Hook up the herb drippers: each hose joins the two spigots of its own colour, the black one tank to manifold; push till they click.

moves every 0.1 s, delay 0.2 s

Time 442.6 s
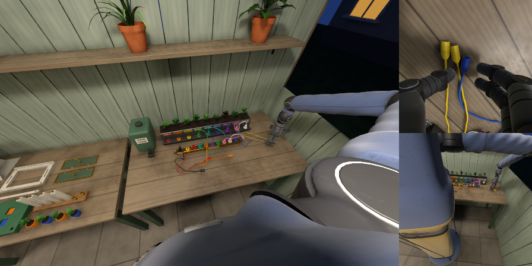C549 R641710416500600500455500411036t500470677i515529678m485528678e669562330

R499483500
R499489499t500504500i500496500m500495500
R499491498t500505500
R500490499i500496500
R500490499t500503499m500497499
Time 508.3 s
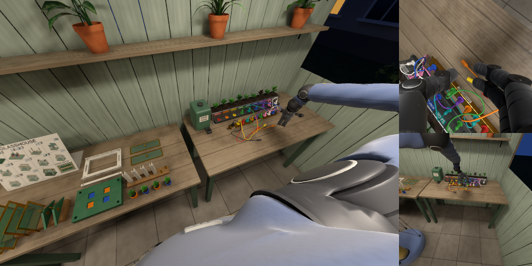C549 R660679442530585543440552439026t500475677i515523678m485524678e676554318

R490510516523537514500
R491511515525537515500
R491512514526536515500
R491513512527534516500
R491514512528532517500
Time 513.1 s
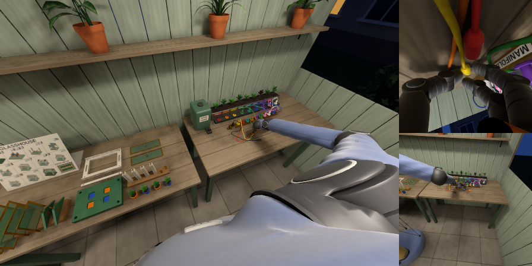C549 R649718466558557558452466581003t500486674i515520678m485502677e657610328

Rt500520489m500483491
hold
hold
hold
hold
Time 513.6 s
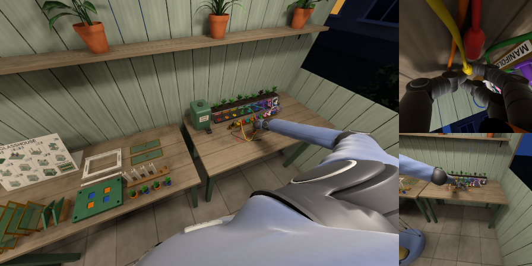C549 R649718466558557558452466581000t500491673i515519677m485499675e657610328

R499500497
hold
R498500497
hold
R498500497
R498500496
hold
R498499497
R498496497
R498493498
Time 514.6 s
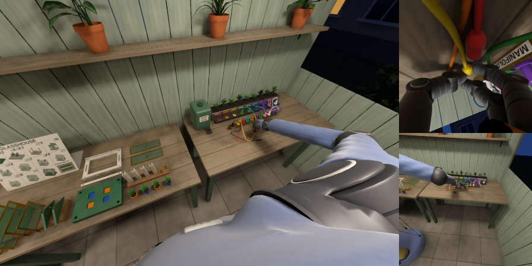C549 R649718466558557558452466581000t500491673i515519677m485499675e657610327

R499489499t500518490i500479491m500485492
R500487499t500513494i500483494m500489495
R500487498t500508497i500487496m500493497
R500491498t500505498i500490497m500495498
R500495499t500506498i500489497
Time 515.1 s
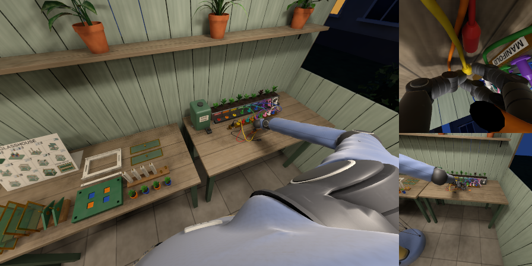C549 R648714465558557558452466581000t500490673i515518678m485499675e659608326

Rt500507497i500489496
Rm500494497
Rt500508497i500489496
R499500498
R499505498
R500509499
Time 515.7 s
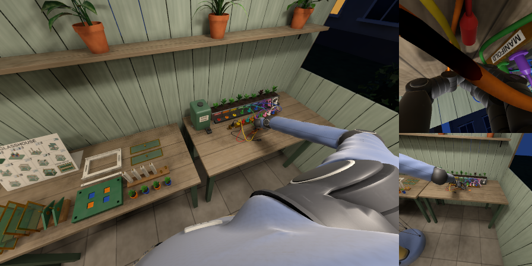C549 R648713465558558558452466581000t500489674i515518678m485499676e659608326

R500508499
R499506498
R499503498
R499500499t500507497i500490496m500496498
Rt500499500i500496498m500507501
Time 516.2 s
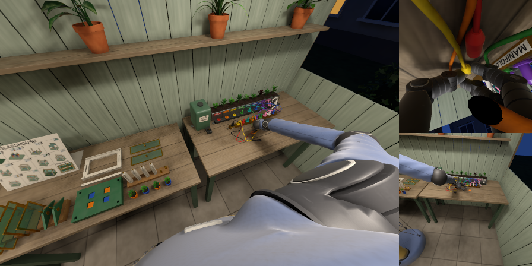C549 R648718465558557558452466581000t500489674i515518678m485499676e657610327

Rt500490502i500503500m500520502
Rt500487502i500506500m500522502
Rt500487502i500506501m500518502
Rt500488502
Rt500488502i500502500
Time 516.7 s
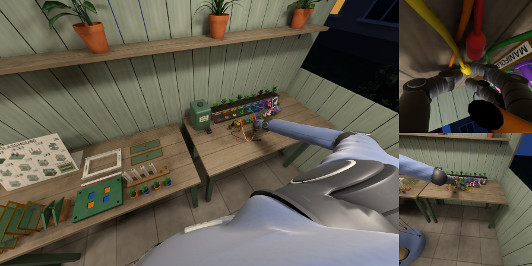C549 R648718466558557558452466581014t500482675i515521678m485517678e657610327

Rt500488503
Rt500489503
Rt500489503
hold
Rt500489504
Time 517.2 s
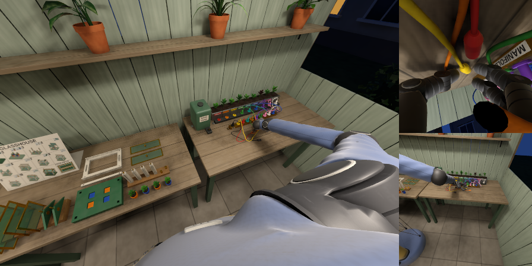C549 R648717466558557558452466581023t500477675i515524678m485523678e657610327

R501498498t500489504
R501492498t500488504e501496502
R501484499
R501475500t500495501
R501474500t500506499
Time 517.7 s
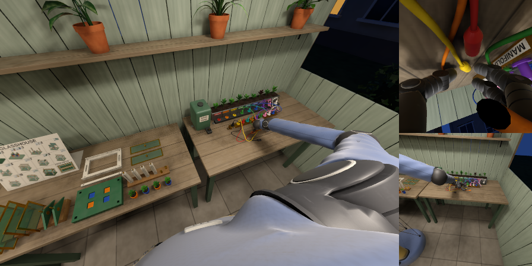C549 R649715466558557558452466581033t500468679i515524678m485523678e658607327

R501481499t500509498
R500488499
hold
Rt500502499
hold
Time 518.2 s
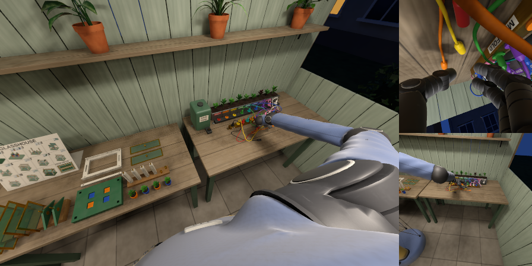C549 R649706466558557558452466581027t500474677i515524678m485523678e661604326

hold
R499500498
R498504498500499500500
R497509499500497500500
R497513499500496500500
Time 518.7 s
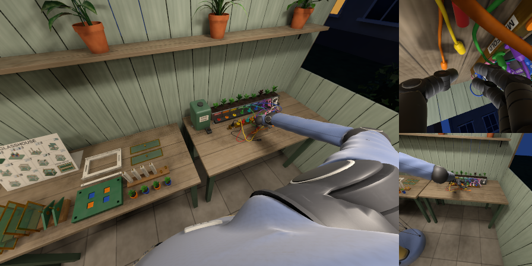C549 R649708466557558558452466581025t500475676i515524678m485523678e660604326

R497514498500496500500
R497513497500496500500
R498512498
R499511498m500499500
R499507499t500504499i500497499m500496499
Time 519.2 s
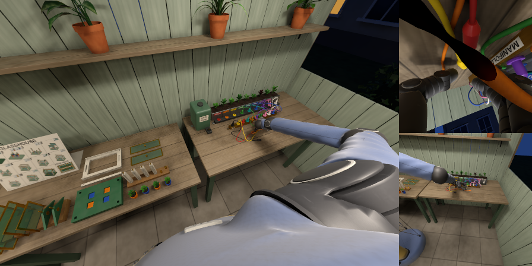C549 R647716466554558561447467578025t500475676i515524678m485523678e659606327

R499505498t500508498i500493498m500492498
R498505499t500516494i500486496m500486495
Rt500524489i500479492m500479491
Rt500523489i500480492m500481492
R499502498500499500500i500480493
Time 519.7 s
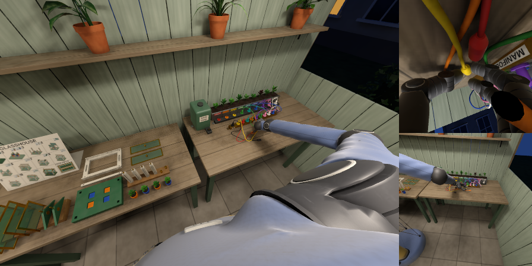C549 R648718467554557562447466578002t500488672i515517676m485509674e659608327

Rm500493498
Ri500478492
Rt500518492m500493498
R498502499t500518491m500493497
hold
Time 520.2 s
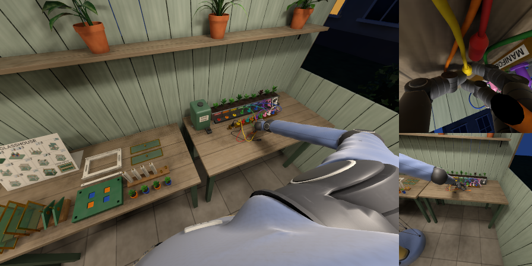C549 R648718467553557562446466577000t500491672i515518676m485502672e659607327

R498502498t500519490i500476491m500492496
R497502498
R497502498
hold
R497502497
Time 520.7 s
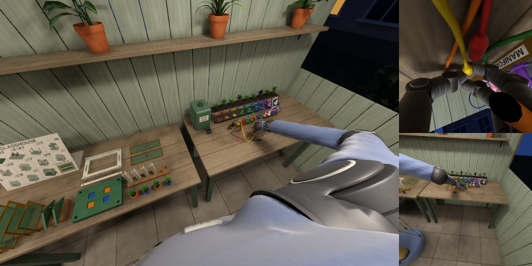C549 R648718466554557562447466577000t500491672i515518677m485501672e659607327

hold
R496502497
R496500497
R497497498
R498493498
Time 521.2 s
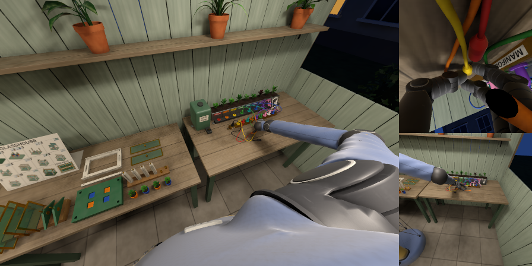C549 R647718466553557562447466577000t500492672i515519678m485502672e659607327

R499488498t500517491i500476490m500493497
R500487498t500512495i500481493m500497500
R500489498t500507497i500485495m500501501
R499493499t500505499i500487496m500503502
Rt500506498m500501501
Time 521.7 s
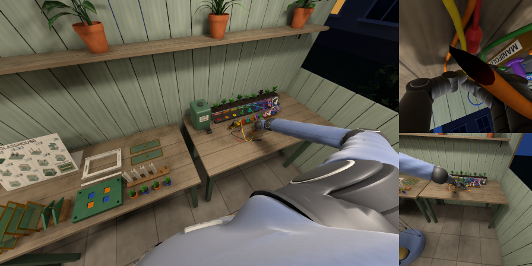C549 R647714465553557562446466577000t500491673i515518678m485502673e661605326

hold
hold
R502490497
R505483492e507487498
R508478481t500508497i500486495m500499500
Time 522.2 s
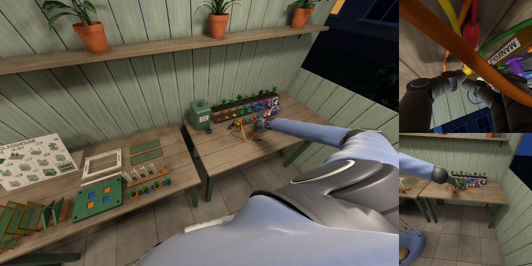C549 R647712465553557562446466577000t500490674i515518678m485504674e661604325

R509477469
R511479455t500509496i500485495m500498499
R509481445500501501500t500512494i500482493m500496498
R501482446501502503500t500515493i500480492m500494497
R490482452503503507500t500517491i500478491m500492496
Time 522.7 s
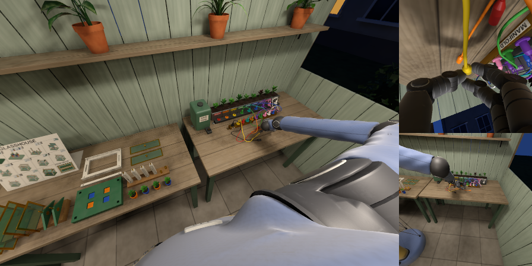C549 R652702446553557562446466577000t500490674i515518679m485503674e672583319

R477480460506507515500t500520489i500475489m500491495
R465478467509511523500t500522488i500473488m500489494
R456477477510513528500
R450477486510515530500i500472488
R448479496508516531500m500489495
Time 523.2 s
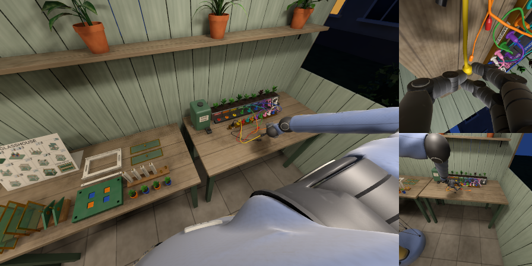C549 R637691426542565564473442577000t500492673i515518679m485501673e677561317

R448481507507516531500
R453485520506517531500
R457489532504518531500
R464494543503519532500
R471498552502520533500e489539510
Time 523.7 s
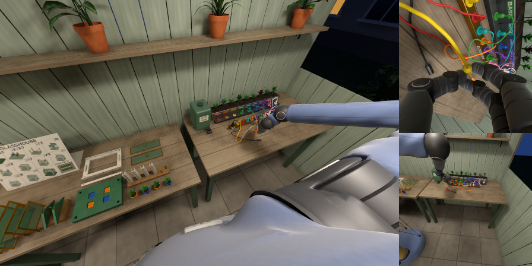C549 R611683433521576562535435568000t500491673i515518679m485501673e675566319

R474499556500521533500
R475499556499521532500
R479500546498518527500
R485499534498513520500
R487498528498511516500e480535511
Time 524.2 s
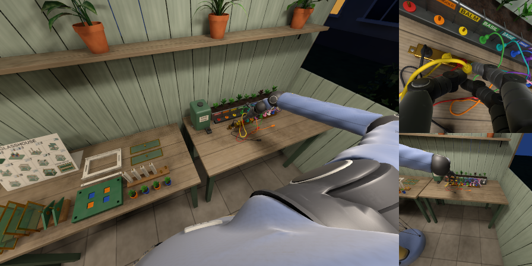C549 R596684461496582557586473544000t500491673i515518679m485501673e666591326

R488499527497511515500e473549509
R487503531497511515500t500519490i500475490m500492496e463559512
R485508535496512515500t500514493i500479492m500496498e454558518
R483511536496511513500t500511495i500482493m500498499e451547523
R483517534498507508500t500514493i500479492m500496498e449541522
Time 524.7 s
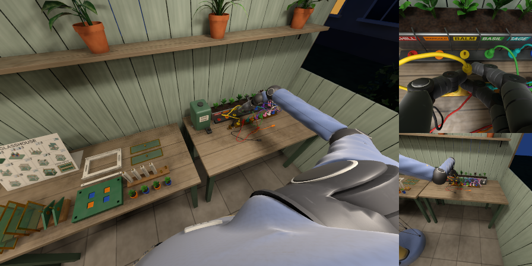C549 R589686479483583553597504525000t500491674i515518679m485501674e649616333

R486524527499503504500t500517491i500477490m500493496e449540517
R490528517t500520489i500475489m500491495e456537509
R495526508t500523487i500472488m500489494e467529503
R499519503m500489494e481517500
R500510501
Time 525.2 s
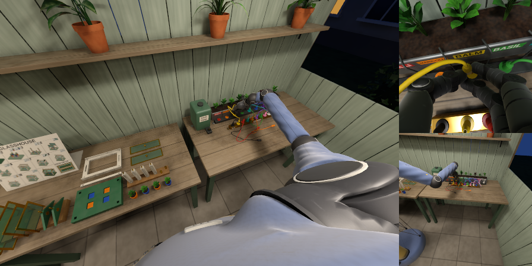C549 R583700492478583551597515519000t500492674i515518679m485501673e626636339

R500503499t500517491i500476490m500493497
Rt500512494i500480492m500497499
Rt500507497i500484494m500500501
hold
hold
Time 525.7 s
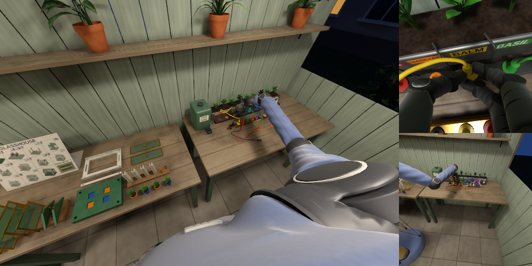C549 R583703493479583552597514518000t500491674i515518679m485502674e624638339

hold
hold
hold
R502497499t500511495i500483494m500498499
R504497499500501500500t500512494i500482493m500497498
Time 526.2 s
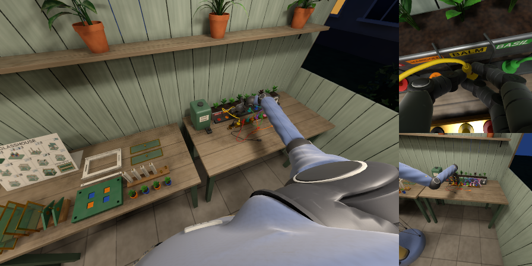C549 R583703493479583552597513518000t500490674i515518679m485502675e624638339

R504498498t500513494i500481493m500496498
R502500498m500496498
R501502499
R500503498
R499503498
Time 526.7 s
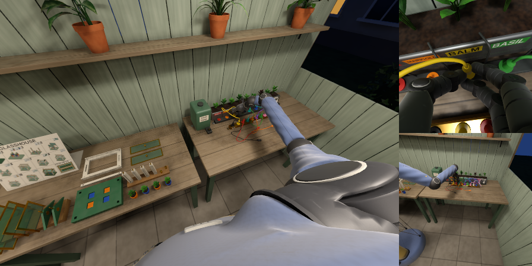C549 R585704493479583552598513517000t500491674i515518680m485502674e624638339

R499504498
R500505499
R500505499
R499506499t500515493i500479492m500495498
R499509500t500518490i500476490m500492496
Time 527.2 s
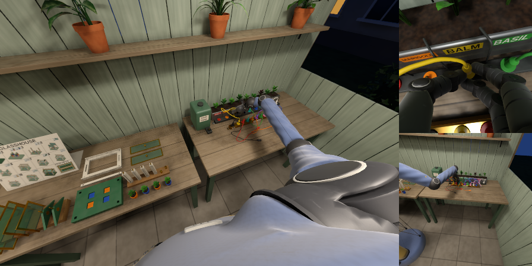C549 R585706493479583552598514518000t500491674i515518680m485502674e624639339

R499512500t500522488i500474489m500489495
R499513500t500525486i500471487m500487493
R499513500t500527484i500468485m500485491
Rt500530482i500465483m500482490
Rm500483490
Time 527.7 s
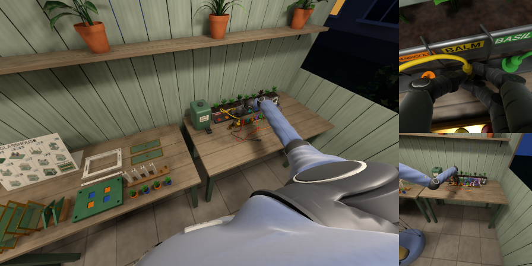C549 R585709495479582553598513518000t500492673i515518679m485500674e623640340

R500509500
hold
hold
R500504499t500523487i500473488m500487493
R500500498t500508496i500490497m500496498
R500498498t500499500i500501500m500501500
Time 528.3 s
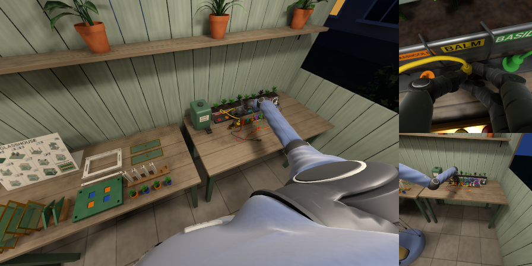C549 R585709495479582553598513518000t500492673i515518679m485500673e623640340

R500497498t500498500i500502500m500502500
Rt500497500i500503500m500503500
Rt500497500i500504500m500504500
R499496499t500487502i500507499m500517503
R500495498t500484503i500503499m500518504
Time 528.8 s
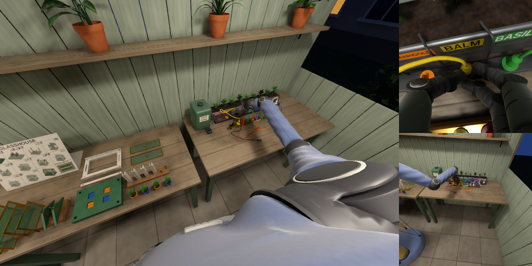C549 R585709493479583552598513517001t500488674i515521679m485503673e623640338

R502493492m500516504
R504488485t500496501m500509502
R508479476e512503485
R511470470e513506480
R510464469500498499500i500499499m500501500e509508481
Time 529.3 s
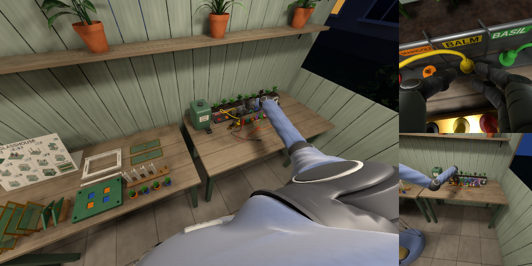C549 R587704487480583552598513517026t500474676i515524679m485522678e628641333

R509461472501497495500m500501500e506505487
R507459478501494488500e511493497
R508459484501490481500
R516467487500488477500
R529475489499486474500
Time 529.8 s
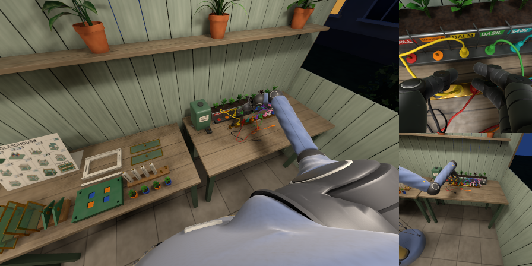C549 R593683474489584553596495526026t500475676i515523678m485523678e636639327

R544485490497484469500
R556493490495481464500
R563500491491479461500
R565504491488480459500
R565507492484481460500
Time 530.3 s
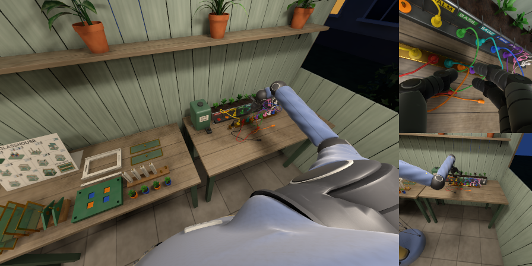C549 R620677469525583550563447556026t500475676i515523678m485523678e651619329

R564511492481482461500
R559518493478484463500
R553526493477486466500
R543532494481490473500
R533534494486494481500
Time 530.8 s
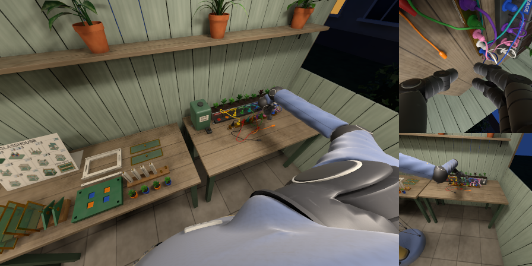C549 R655687466565566538497452588026t500475676i515523678m485523678e654607334

R522532495492497490500
R515527496
R509520497500499499500
R504513498e496499505
R501505498
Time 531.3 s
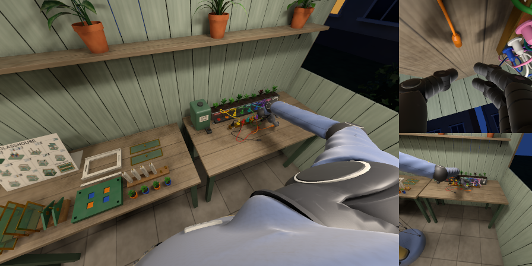C549 R668703464575557533484467593026t500475676i515523678m485523678e651607336

hold
hold
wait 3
R498499498
hold
hold
